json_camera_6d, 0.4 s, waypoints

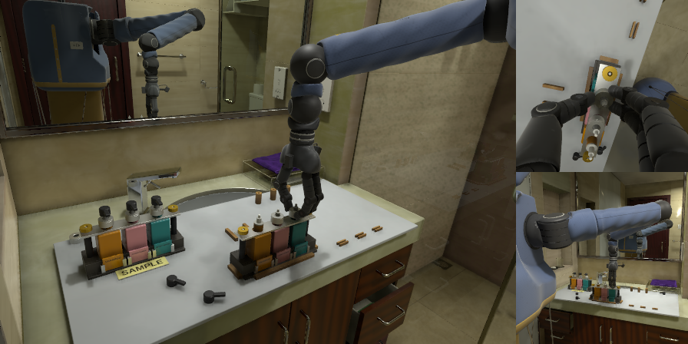R 98 94 875, -5 94 35, 69 28 -66, 20, tips 0 -22 175, 15 19 177, -15 22 177. Base. Camera 1348, 6 -93 -37
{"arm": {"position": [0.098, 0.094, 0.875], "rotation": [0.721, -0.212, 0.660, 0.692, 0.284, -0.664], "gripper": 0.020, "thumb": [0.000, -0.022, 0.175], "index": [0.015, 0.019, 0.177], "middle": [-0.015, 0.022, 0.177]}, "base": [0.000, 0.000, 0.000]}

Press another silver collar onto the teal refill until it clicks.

{"arm": {"position": [0.097, 0.108, 0.879], "rotation": [0.723, -0.210, 0.658, 0.689, 0.284, -0.667], "gripper": 0.005, "thumb": [0.000, 0.004, 0.163], "index": [0.015, 0.000, 0.169], "middle": [-0.015, -0.002, 0.168]}, "base": [0.000, 0.000, 0.000]}
